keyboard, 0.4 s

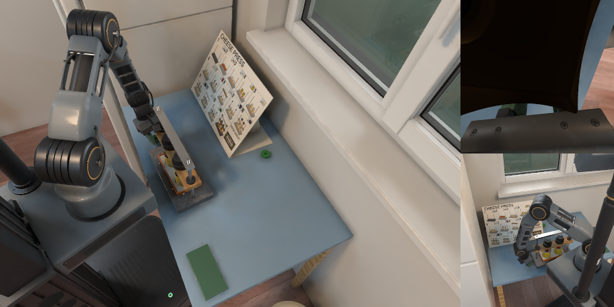R -257 931 744, 24 94 -24, -72 1 -69, 33. Base. Camera 965, 2 81 59, 100 -3 0

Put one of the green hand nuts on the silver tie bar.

> a3 r80 s1 q8 x33
